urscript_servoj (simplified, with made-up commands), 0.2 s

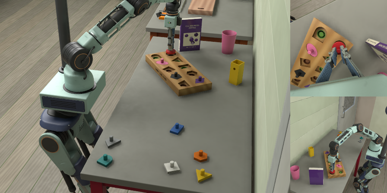R joints -44 55 33 57 -28 75 79, 353 556 994, 0 -1 -100, 10 100 -1, 14. Torso joints 378. Base. Camera 677 -1547 1949, -19 84 -52, 98 22 1
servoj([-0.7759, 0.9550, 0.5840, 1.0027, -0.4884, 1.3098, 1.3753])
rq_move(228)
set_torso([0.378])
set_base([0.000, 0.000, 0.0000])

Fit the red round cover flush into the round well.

servoj([-0.7765, 0.9571, 0.5840, 1.0038, -0.4884, 1.3024, 1.3764])
rq_move(235)
